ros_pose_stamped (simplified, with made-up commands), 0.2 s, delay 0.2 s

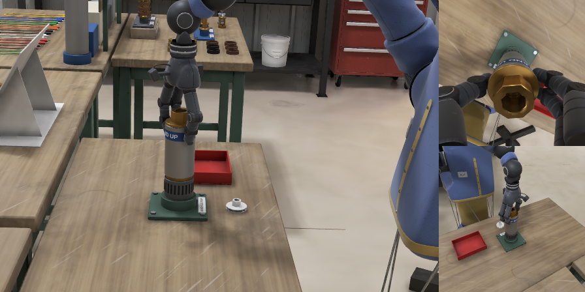R 708 121 202, -1 0 -100, 56 -83 0, 60, tips 0 -41 176, 15 42 178, -15 41 178. Camera 491 1727 750, 7 -94 -34, -99 -9 5
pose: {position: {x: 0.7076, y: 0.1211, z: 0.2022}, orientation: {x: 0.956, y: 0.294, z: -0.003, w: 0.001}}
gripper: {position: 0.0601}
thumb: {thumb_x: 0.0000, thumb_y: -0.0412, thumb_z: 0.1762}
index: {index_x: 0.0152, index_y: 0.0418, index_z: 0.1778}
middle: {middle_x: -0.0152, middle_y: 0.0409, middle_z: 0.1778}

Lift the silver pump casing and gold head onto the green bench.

pose: {position: {x: 0.7079, y: 0.1205, z: 0.2032}, orientation: {x: 0.777, y: 0.629, z: 0.000, w: -0.002}}
gripper: {position: 0.0456}
thumb: {thumb_x: 0.0000, thumb_y: -0.0073, thumb_z: 0.1653}
index: {index_x: 0.0152, index_y: 0.0134, index_z: 0.1710}
middle: {middle_x: -0.0152, middle_y: 0.0131, middle_z: 0.1709}
